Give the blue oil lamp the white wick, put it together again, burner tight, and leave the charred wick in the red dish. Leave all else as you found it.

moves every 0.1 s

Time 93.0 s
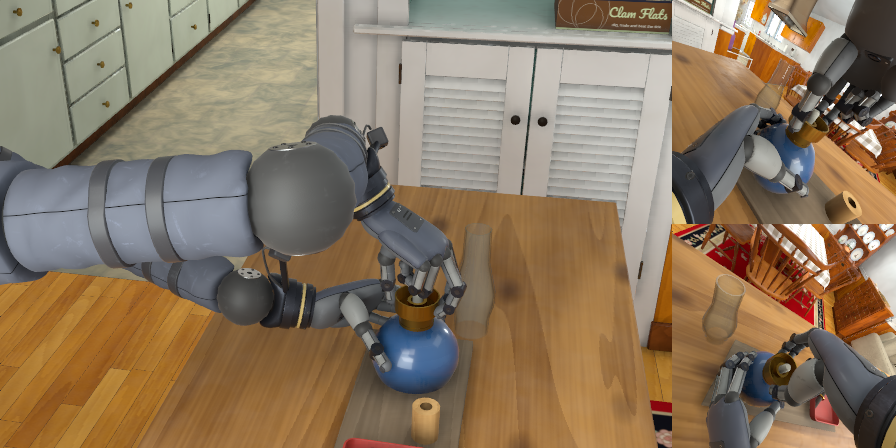C528 R521648485500600500593500463047t514515624i524578625m506578625r491540557l479540552e488580416 L520663486575534444437513423096t516517622i522406626m505399625r488400621l473408608e400642533

R500500500499535500500t504531492r499501499l500501499
R499500500500532500500t504530492m500485496
R500500500500531500500t504530493i498485497r499501499l500501499
R500501500500531500500t505529493r500502499e500499526
R499501500499526500500t507529493e498492523
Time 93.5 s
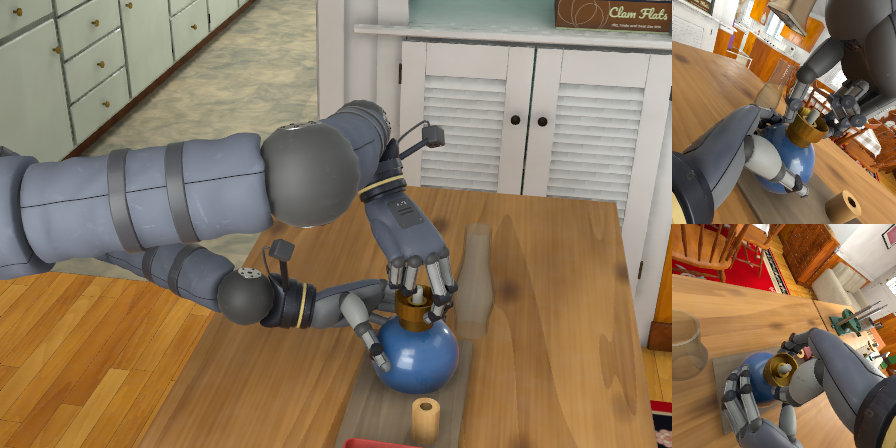C528 R521648485500600500555500417047t510516624i525577625m507579625r490542556l478541551e489581430 L520663486575535444437513424096t516517621i522406626m505399625r488400621l473408608e400642533

R498500500500514501500
R499500500500504501500t513528494
hold
Rt516528494
Rt509516498i498492499m499491498
Rt500502500i500499500m500499500
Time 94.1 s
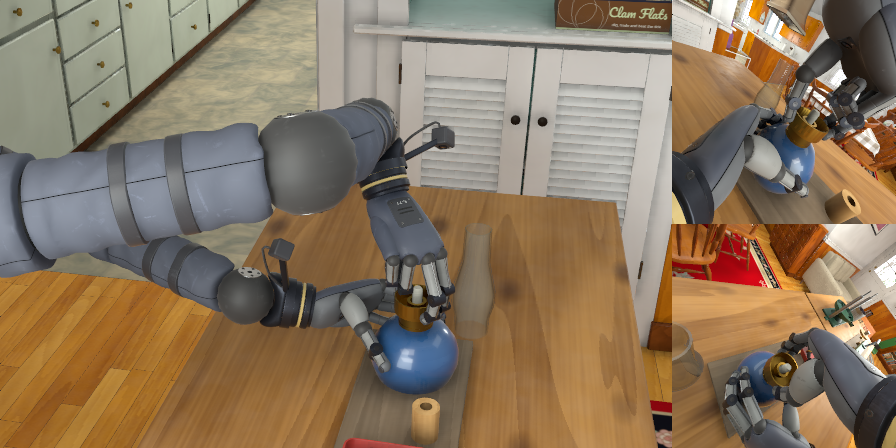C528 R521648485500600499546500411047t509516624i526578625m507579626r490543556l478542551e489579434 L520663486574534443436513424096t516517621i522406626m505399625r488400621l474408608e400642533

Rt499499500i500501500m500501500
R500499501t499498500i500502500m500503500
R500494501500500500500t500497500i500503500m500503500
R500482500500500500500t502492500i499507500m500506500r500499502l500499501
R501473501500498500500t505492500i498509500m500508500r500498504l500499503e496479499
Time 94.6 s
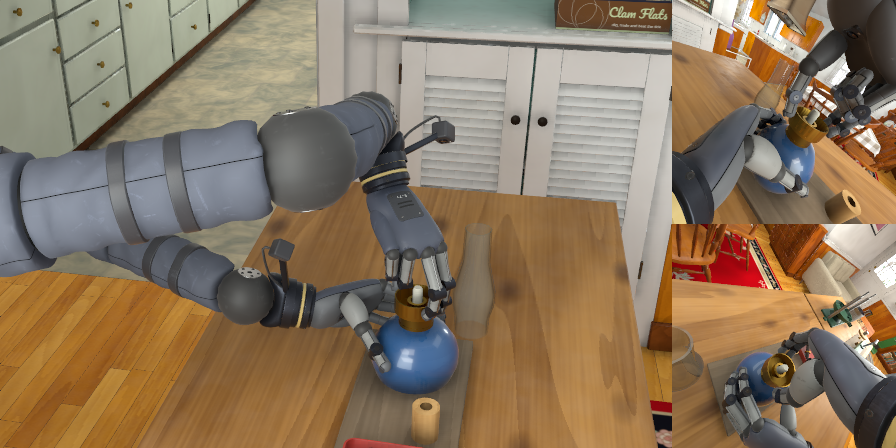C528 R521647485500600499546500411054t507513624i526581625m507583626r490543556l478541551e489578433 L520663486575534443436513424096t516517621i522406626m505399625r488400621l473408608e400642533

R504470504500493500500t506495500i498505500m499504499r500499503l501498506e495476500
R506472508500487500500i499501500m499500499r500499506e495480498
R508475510500483500500t503500500r500499505l500500502
R510479511500482500500m500499500r500500504l500500502
R512486513500482500500r500500502
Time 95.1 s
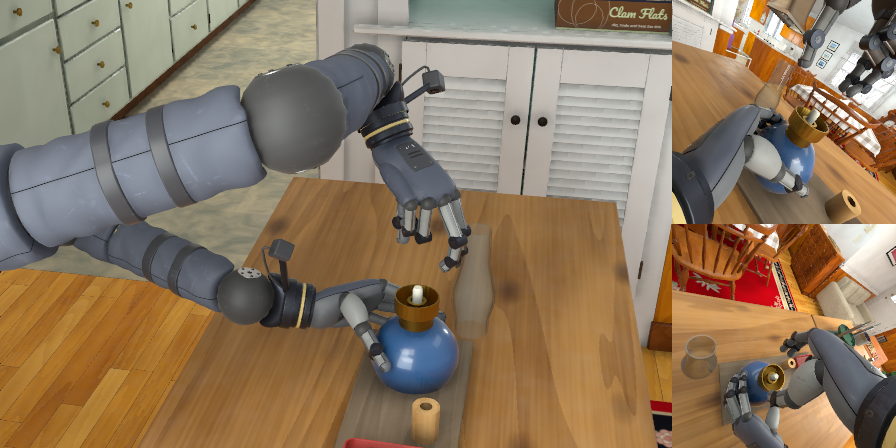C528 R524631489500600500565500424066t514506624i524587625m506587625r490540564l478540556e486568432 L520663486575534443436513424096t516517621i522406626m505399625r488400621l473408608e400642533

R514492516500482500500r500500502l501499503
R516497519500481500500l500500502
R517501520500481500500
R517503520501482500500l500500501
R517503520501482499500e502508505
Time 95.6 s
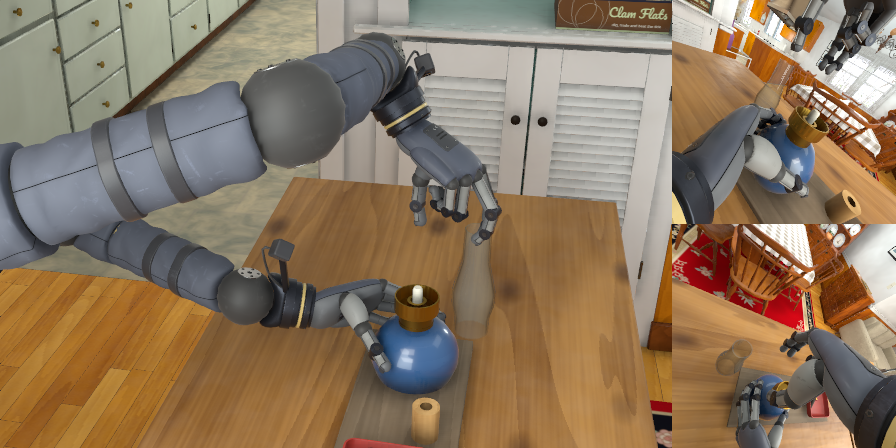C528 R532629498499600499586500448066t514506624i524587625m506587625r490540566l478539559e486569435 L520663486575534443436513424096t516517621i522406626m505399625r488400621l473408608e400642533

R517503520500482499500
R517502519500482500500
R517502519501482500500
R515502517501484500500
R512501513500487499500
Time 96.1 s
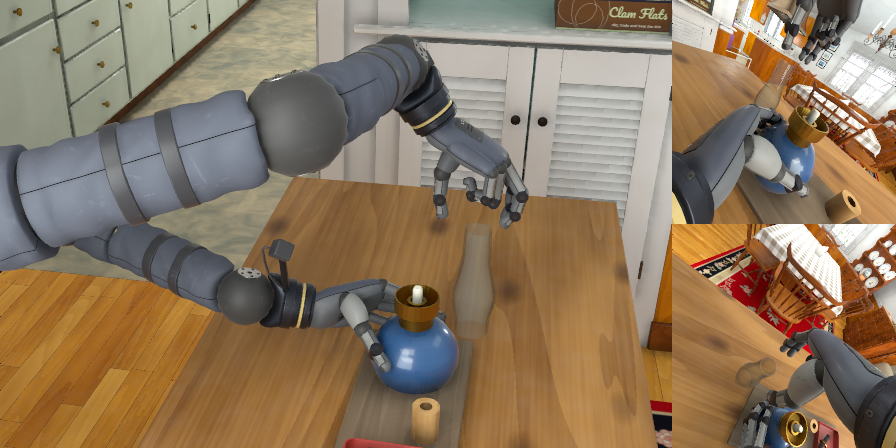C528 R541630508500600500598500479066t515506624i524587625m506587625r490540566l478539560e487572439 L520663486575535443436513424096t516517621i522406626m505399625r488400621l473408608e400642533

R508501509500492499500
Lt498462506i497524500r501505501l502502501
R501500501501499500500
hold
Lr501504500l501500500
